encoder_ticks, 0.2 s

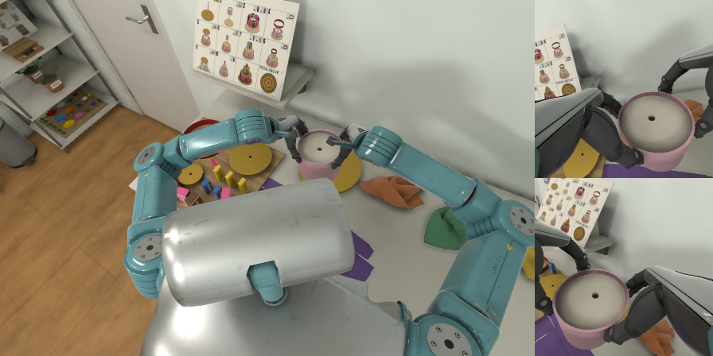R joints 82 29 -65 114 51 -84 88, 503 -20 320, 0 42 -91, 100 -5 -2, 73, tips 12 3 125, 20 94 125, 4 87 125. L joints 78 39 -60 119 54 -84 86, 501 81 319, 2 -42 -91, -99 -10 3, 75, tips 11 -2 124, 19 -95 125, 4 -89 125. Torso joints 334. Base. Camera -28 -77 990, 50 27 -83, 32 -94 -12
2976,2380,1304,3343,2634,1097,3052,73,12,3,125,20,94,125,4,87,125,2937,2488,1360,3400,2662,1093,3022,75,11,-2,124,19,-95,125,4,-89,125,334,0,0,2048

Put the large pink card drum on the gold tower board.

2977,2369,1304,3304,2636,1118,3026,59,18,7,125,21,88,125,4,88,125,2940,2471,1358,3358,2661,1110,2997,61,16,-4,125,20,-91,126,4,-90,125,334,0,0,2048
